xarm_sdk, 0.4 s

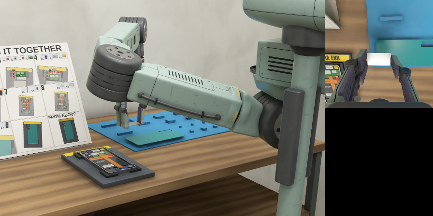R 677 4 75, 0 -1 -100, -18 -98 1, 46. Base. Camera -332 943 477, 67 -70 -26, -72 -69 3
arm.set_servo_cartesian([677.2, 3.7, 74.8, 179.6, -0.1, -10.3])
arm.set_gripper_position(329)
base.move(0.0, 0.0, 0.0)

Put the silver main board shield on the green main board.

arm.set_servo_cartesian([650.5, 96.0, 70.5, 180.1, 0.1, -10.8])
arm.set_gripper_position(303)
